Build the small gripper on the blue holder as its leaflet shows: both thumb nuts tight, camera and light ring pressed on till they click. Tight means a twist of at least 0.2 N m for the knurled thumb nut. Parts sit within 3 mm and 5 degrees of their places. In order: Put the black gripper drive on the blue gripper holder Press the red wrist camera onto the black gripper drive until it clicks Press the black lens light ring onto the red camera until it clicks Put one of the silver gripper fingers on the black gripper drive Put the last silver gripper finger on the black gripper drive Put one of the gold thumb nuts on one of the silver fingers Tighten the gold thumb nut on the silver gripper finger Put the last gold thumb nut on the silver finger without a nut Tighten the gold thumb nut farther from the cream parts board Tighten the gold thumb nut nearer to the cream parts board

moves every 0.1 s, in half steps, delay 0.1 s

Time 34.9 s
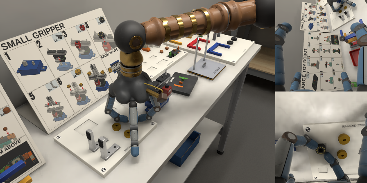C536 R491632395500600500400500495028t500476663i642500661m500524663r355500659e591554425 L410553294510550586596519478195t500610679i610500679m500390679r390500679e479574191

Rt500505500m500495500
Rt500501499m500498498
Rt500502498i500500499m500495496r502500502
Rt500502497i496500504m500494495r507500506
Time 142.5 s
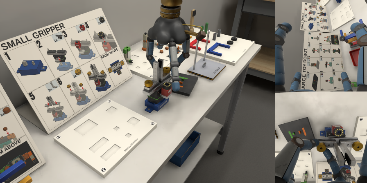C536 R520605432500600500401500485022t500479679i644500659m500521679r356500659e624533442 L410553294510550586596519478195t500610679i610500679m500390679r390500679e479574191

R502498500500558502500t500503498i496500504m500496497r504500504e496508498
R502498500498588500500t500505497i493500506m500494497r508500506
R502498500498594500500t500505498r506500505e494514497
R504498500500594500500i495500504r505500504
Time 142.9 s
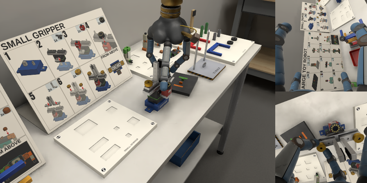C536 R520605432500600500404500526020t500480679i641500662m501520679r360500663e625534442 L410553294510550586596519478195t500610679i610500679m500390679r390500679e479574191

R504498500500592500500i495500504r506500505e496516496
R502498500500592500500i495500504r506500504
R502498500500592500500i497500502r503500502e491518495
R504500500500592500500
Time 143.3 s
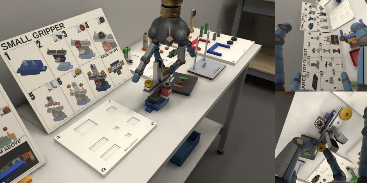C536 R520605432500600500446500584020t500480679i635500667m500520679r367500668e625538441 L410553294510550586596519478195t500610679i610500679m500390679r390500679e479574191

R504498500500592500500i499500500r502500501e498516496
R502498500500580500500t500503498i499500501m499496498r502500501
R502498500500512500500t500501499i500500501m500499499r501500500
R502498500500440500500t500499500m500501500r498500499e496486502
